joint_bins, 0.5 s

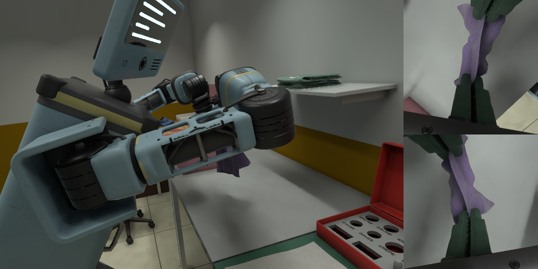R joints 132 15 -83 98 95 -83 -31, 480 45 223, 14 25 -96, 89 40 23, 3. L joints 138 38 -87 124 93 -91 21, 441 121 220, 28 -3 -96, -88 -41 -24, 3. Torso joints 356. Base. Camera 149 -725 466, 26 94 -24, 95 -29 -10

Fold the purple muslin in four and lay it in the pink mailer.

142 111 124 126 104 128 188 0 129 154 135 130 115 133 58 0 128 128 128 128
